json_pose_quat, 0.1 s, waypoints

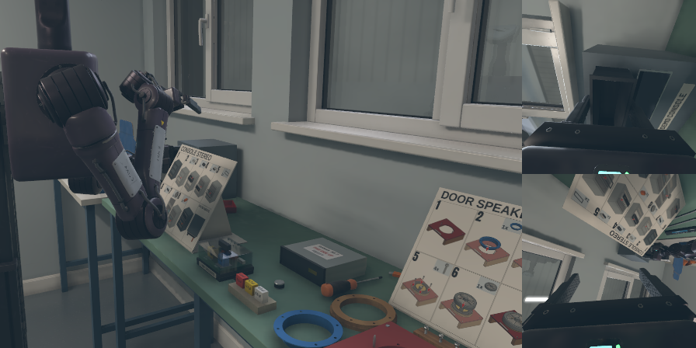R 379 147 399, 69 60 -40, -72 61 -34, 110. L 549 666 187, 95 31 0, 0 0 -100, 66. Base. Camera 17 -1122 498, 44 88 -20, 90 -44 2
{"right": {"position": [0.379, 0.147, 0.399], "rotation": [0.542, -0.435, 0.714, 0.090], "gripper": 0.110}, "left": {"position": [0.549, 0.666, 0.187], "rotation": [0.572, -0.571, 0.415, -0.418], "gripper": 0.066}, "base": [0.000, 0.000, 0.000]}

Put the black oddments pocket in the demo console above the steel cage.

{"right": {"position": [0.380, 0.147, 0.399], "rotation": [0.541, -0.438, 0.713, 0.089]}, "left": {"position": [0.511, 0.665, 0.187], "rotation": [0.574, -0.570, 0.414, -0.418]}}
